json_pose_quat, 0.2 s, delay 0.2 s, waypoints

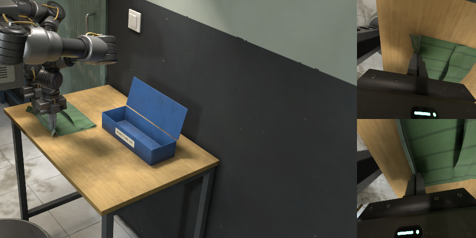R 286 17 29, 0 0 -100, 100 6 0, 2. L 275 179 28, 0 0 -100, 100 6 0, 2. Base. Camera -240 -1473 934, 55 69 -48, 81 -57 10
{"right": {"position": [0.286, 0.017, 0.029], "rotation": [0.001, 0.684, 0.730, 0.001], "gripper": 0.002}, "left": {"position": [0.275, 0.179, 0.028], "rotation": [0.001, -0.684, -0.730, -0.001], "gripper": 0.002}, "base": [0.000, 0.000, 0.000]}

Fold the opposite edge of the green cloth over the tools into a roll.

{"right": {"position": [0.350, 0.021, 0.089], "rotation": [-0.002, 0.683, 0.731, 0.002], "gripper": 0.005}, "left": {"position": [0.339, 0.183, 0.088], "rotation": [0.001, -0.683, -0.730, -0.001], "gripper": 0.003}}
